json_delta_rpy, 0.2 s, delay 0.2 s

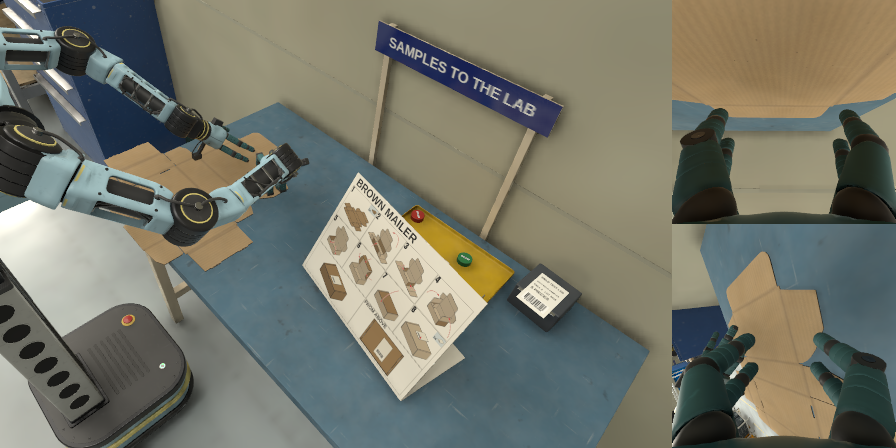R 602 -175 92, 23 63 -75, -26 -70 -67, 60, tips 18 -38 131, 19 39 131, -19 39 131, -19 -38 131. L 631 31 67, 72 0 -69, 0 100 0, 112, tips 19 66 131, 19 -66 131, -19 -66 131, -19 66 131. Base. Camera 18 -972 956, 51 45 -73, 71 -70 6

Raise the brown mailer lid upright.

{"right": {"position": {"x": -0.6, "y": 0.3, "z": -15.1}}, "left": {"position": {"x": 0.2, "y": 0.1, "z": -7.8}}}
